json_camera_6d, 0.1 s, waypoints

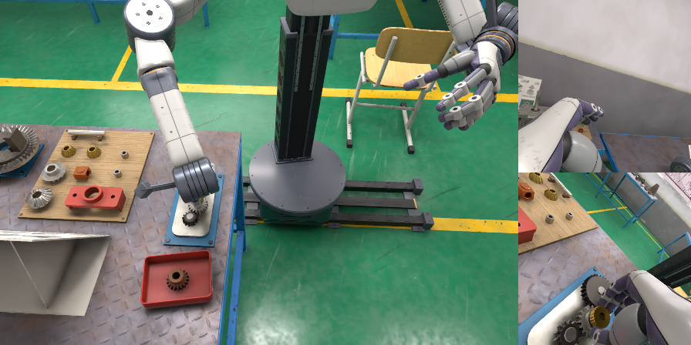R -154 58 863, 0 62 78, -23 -76 61, 27, tips 15 25 124, 21 67 126, 4 66 126, -12 67 122, -27 69 109. L 266 -122 563, -87 45 20, -6 -50 86, 96, tips 15 12 123, 21 -106 124, 4 -106 125, -13 -107 122, -28 -104 102. Base. Camera 1547, 0 -63 -78
{"right": {"position": [-0.154, 0.058, 0.863], "rotation": [-0.974, 0.177, -0.141, -0.227, -0.763, 0.606], "gripper": 0.027, "thumb": [0.015, 0.025, 0.124], "index": [0.021, 0.067, 0.126], "middle": [0.004, 0.066, 0.126], "ring": [-0.012, 0.067, 0.122], "little": [-0.027, 0.069, 0.109]}, "left": {"position": [0.266, -0.122, 0.563], "rotation": [-0.492, -0.737, -0.464, -0.063, -0.502, 0.863], "gripper": 0.096, "thumb": [0.015, 0.012, 0.123], "index": [0.021, -0.106, 0.124], "middle": [0.004, -0.106, 0.125], "ring": [-0.013, -0.107, 0.122], "little": [-0.028, -0.104, 0.102]}, "base": [0.000, 0.000, 0.000]}

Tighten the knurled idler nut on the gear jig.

{"right": {"position": [-0.153, 0.058, 0.863], "rotation": [-0.990, 0.111, -0.087, -0.141, -0.775, 0.616], "gripper": 0.012, "thumb": [0.016, 0.030, 0.123], "index": [0.021, 0.061, 0.125], "middle": [0.004, 0.064, 0.125], "ring": [-0.012, 0.060, 0.122], "little": [-0.027, 0.062, 0.109]}, "left": {"position": [0.266, -0.122, 0.563], "rotation": [-0.492, -0.736, -0.465, -0.063, -0.502, 0.862], "gripper": 0.096, "thumb": [0.015, 0.012, 0.123], "index": [0.021, -0.106, 0.124], "middle": [0.004, -0.106, 0.125], "ring": [-0.013, -0.107, 0.122], "little": [-0.028, -0.104, 0.102]}, "base": [0.000, 0.000, 0.001]}
